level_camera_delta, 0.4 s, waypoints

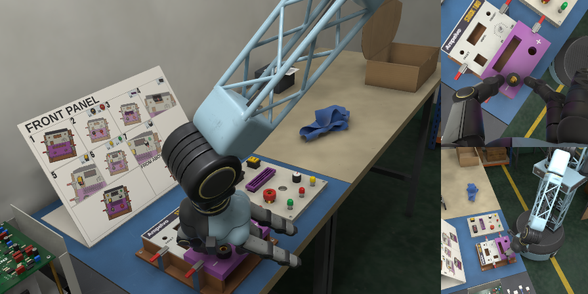R -33 537 591, 5 91 41, 99 0 -11, 39, tips 0 -33 176, 30 121 160, 0 30 178, -30 125 157. Camera 621, -4 48 87, 100 7 0

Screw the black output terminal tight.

R501499506453524512499t500500500i500505496m500500500r500501499
